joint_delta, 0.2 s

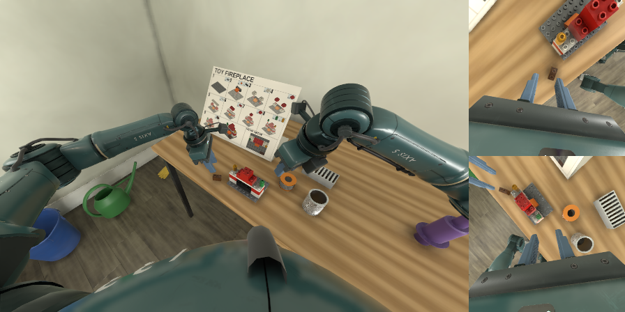R joints 70 35 -62 125 -109 101 47, 398 -83 180, 26 17 -95, 55 -83 0, 35. L joints 65 43 -70 100 -102 81 -30, 481 142 69, 8 -26 -96, -99 -12 -5, 34. Torso joints 310. Base. Camera 110 11 500, 70 10 -71, 14 -99 0

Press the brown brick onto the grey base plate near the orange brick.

R570532476528549499604500 L482490500480535487423500 B500500500
